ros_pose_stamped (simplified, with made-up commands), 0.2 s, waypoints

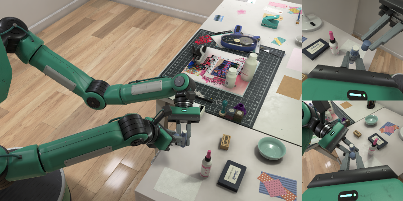R 797 215 154, 33 69 -64, 91 -42 0, 19. L 817 248 102, 38 -76 -53, -89 -45 0, 19. Camera 1062 -438 946, -35 65 -67, 88 48 1
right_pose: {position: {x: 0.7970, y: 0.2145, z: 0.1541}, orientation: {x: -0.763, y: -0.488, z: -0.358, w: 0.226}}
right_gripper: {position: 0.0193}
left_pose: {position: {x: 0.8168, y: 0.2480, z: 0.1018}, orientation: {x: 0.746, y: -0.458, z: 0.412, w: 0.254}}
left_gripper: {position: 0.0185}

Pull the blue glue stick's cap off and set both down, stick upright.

right_pose: {position: {x: 0.8004, y: 0.2116, z: 0.1016}, orientation: {x: -0.782, y: -0.456, z: -0.366, w: 0.216}}
right_gripper: {position: 0.0003}
left_pose: {position: {x: 0.8371, y: 0.2754, z: 0.0894}, orientation: {x: 0.779, y: -0.404, z: 0.428, w: 0.218}}
left_gripper: {position: 0.0000}
